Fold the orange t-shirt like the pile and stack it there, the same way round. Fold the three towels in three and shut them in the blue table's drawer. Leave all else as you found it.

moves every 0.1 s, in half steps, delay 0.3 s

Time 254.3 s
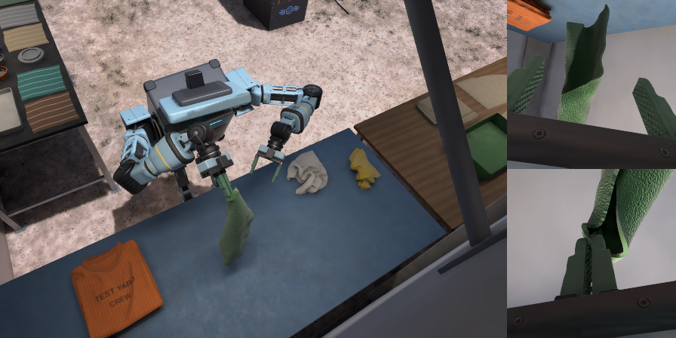C556 R494739384545550426560544567004e407755408 L525805443465553423591500459090e585787550

hold
hold
hold
hold
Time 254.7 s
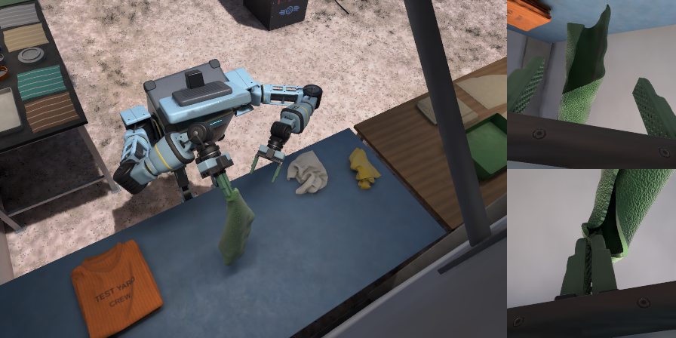C556 R494739384545550426560544567004e407755408 L525805443465553423591500459090e585787550

hold
hold
hold
hold
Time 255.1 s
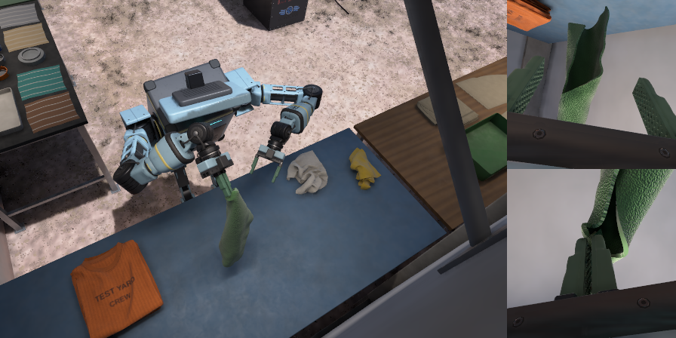C556 R494739384545550426560544567004e407755408 L525805443465553423591500459090e585787550

hold
hold
hold
hold
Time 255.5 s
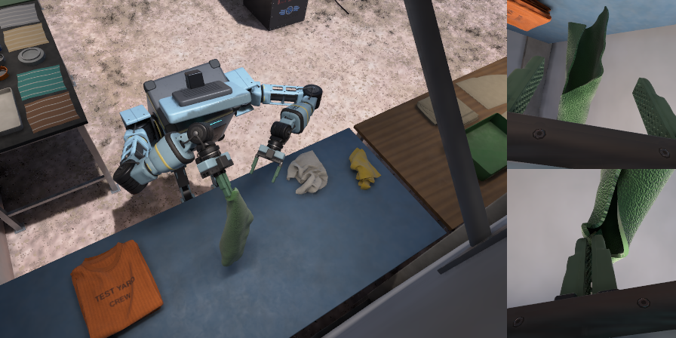C556 R494739384545550426560544567004e407755408 L525805443465553423591500459090e585787550

hold
hold
hold
hold
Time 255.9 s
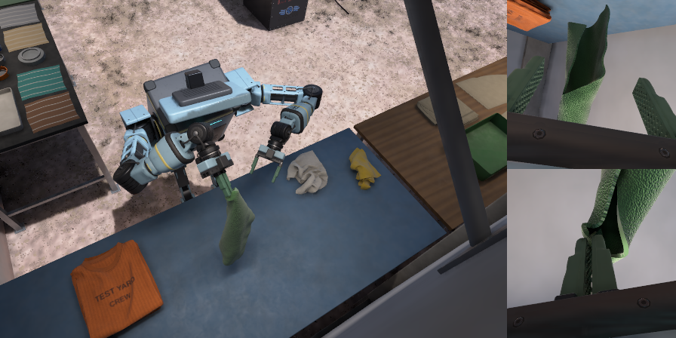C556 R494739384545550426560544567004e407755408 L525805443465553423591500459090e585787550

hold
hold
hold
hold
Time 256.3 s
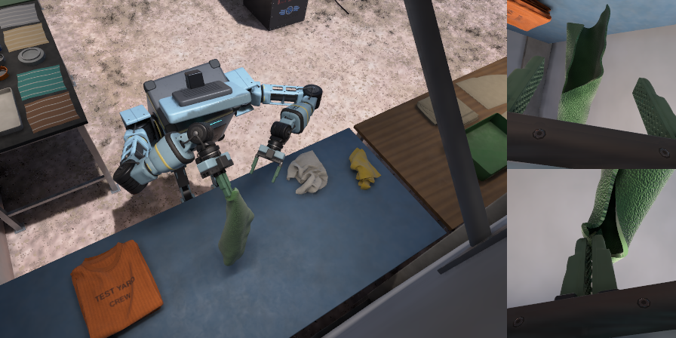C556 R494739384545550426560544567004e407755408 L525805443465553423591500459090e585787550

hold
hold
R501500498 L500500500500498500460
R506500494 L498500489499496502500
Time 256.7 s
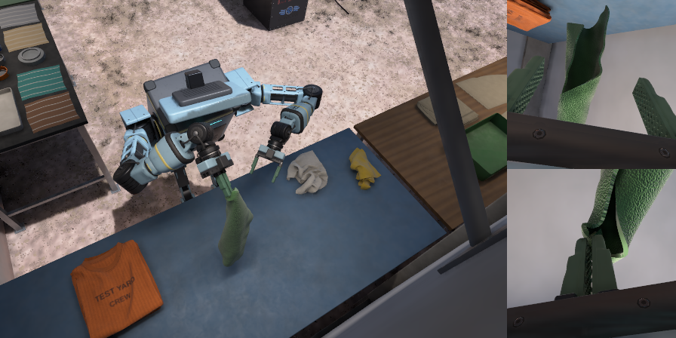C556 R494739384545550426560544567004e407755408 L525805443465553423591500459090e585787550

R513500487 L495498475497492501500
R520500480 L495496461494488501500
R526500474499500497500 L492496450492484502500
R529500474 L490494446489482502500
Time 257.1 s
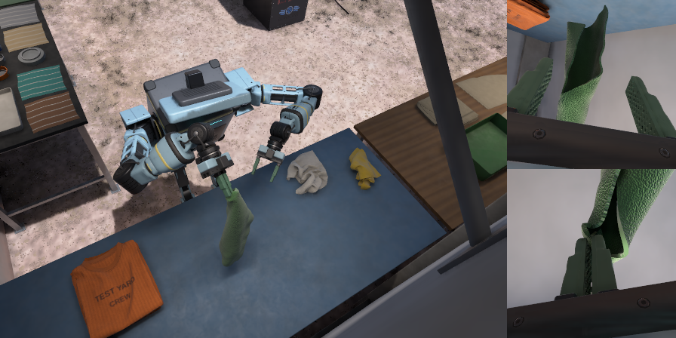C556 R495739383545550426560544567004e408755408 L524805441467552422592500461060e585788547

R529500474 L490492446489480502500e491510441
R531500475 L492494447491480503500
R529498474 L492492447492482502500
R529500474 L490492446492482502500
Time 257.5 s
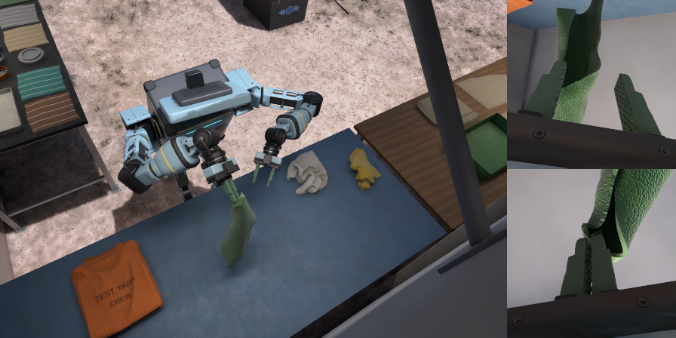C556 R500739378546550426560543567004e412756409 L523805432475548416596499471050e584790538

R528500473 L490494446489482502500
R529500474 L492494447489482502500
R528498475 L492494450492482502500
R522500481 L493496460494484501500
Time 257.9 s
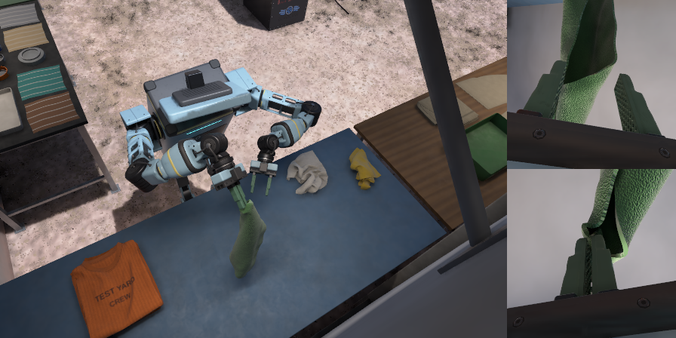C556 R506739373546550426560543567004e417755411 L521803420486542410599499484050e581792525

R516500487 L494496472494488501500
R507500493 L497496486
hold
R500498500
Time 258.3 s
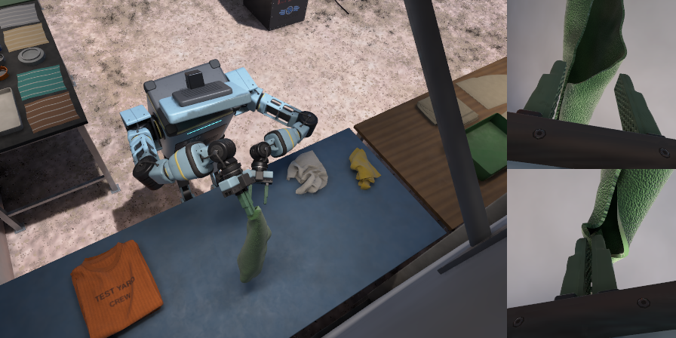C556 R512739368546550426560543567004e423755413 L519802409497536407600500497050e576797513

L500502500
hold
R500500500
hold
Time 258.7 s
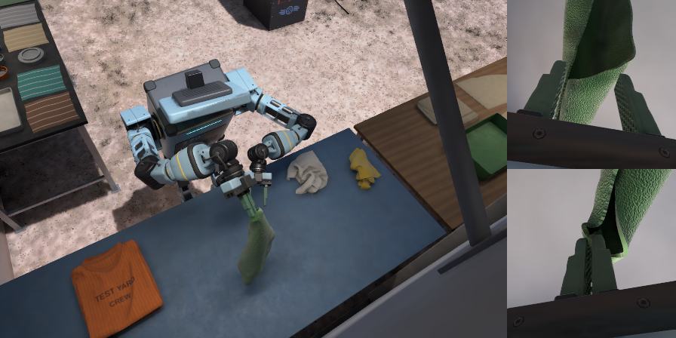C556 R513739367546550426560543567004e424755413 L519801407500534406600500500050e574797511

hold
hold
hold
hold
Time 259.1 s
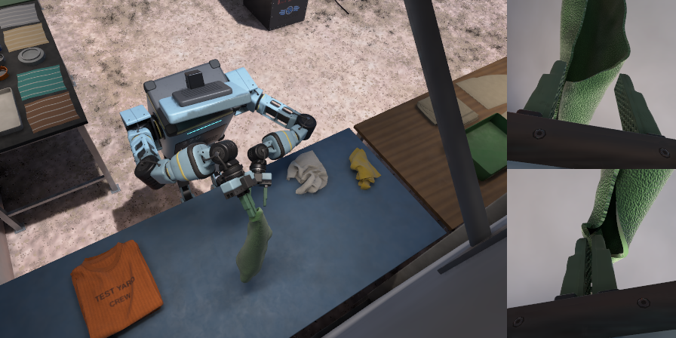C556 R513739366546550426560543567004e424755413 L519802407500534406600500500050e574797511

hold
hold
hold
hold
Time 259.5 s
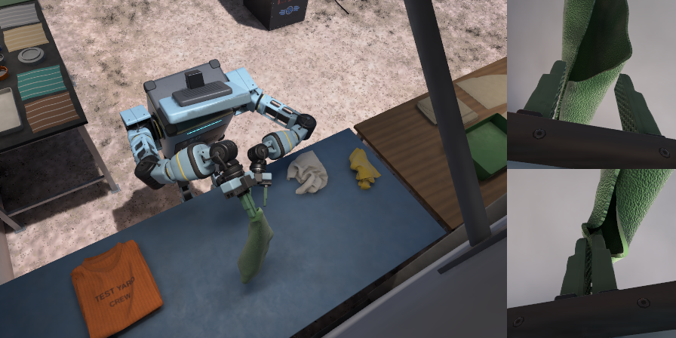C556 R513739367546550426560543567004e424755413 L519802407500535406600500500050e574797511

hold
hold
hold
hold
